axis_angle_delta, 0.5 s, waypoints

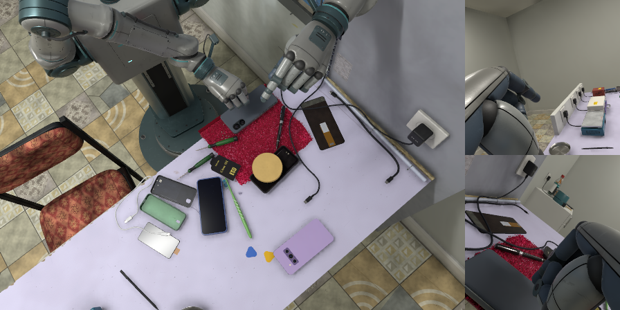R 393 180 58, 35 23 -91, 86 30 41, 0, tips 22 46 80, 18 50 120, 6 37 88, -8 31 78, -20 32 71. L 552 172 386, 0 -73 -68, -61 53 -58, 55, tips 15 3 122, 15 -97 120, 6 -37 87, -9 -31 78, -19 -32 71. Camera 850 3 971, -34 7 -94, 48 87 -11

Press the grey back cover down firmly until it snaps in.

right position: 0.0 0.0 -2.1; thumb: -0.1 0.0 -0.1; index: 0.0 0.0 -0.1; middle: 0.0 0.0 -0.1; ring: 0.0 0.0 0.0; little: 0.0 0.0 0.0
left gripper: 5.5; thumb: 0.0 0.0 0.0; index: 0.0 0.0 0.0; middle: 0.0 0.0 -0.1; ring: 0.0 0.0 -0.1; little: 0.1 0.0 0.0
